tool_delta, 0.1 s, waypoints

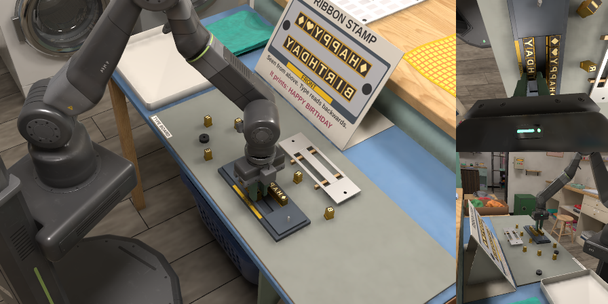R 63 1019 841, 0 100 0, 85 0 53, 19. Base. Camera 1072, -1 72 69, 100 1 0

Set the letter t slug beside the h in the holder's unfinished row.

R500500500500500500507 B500500500
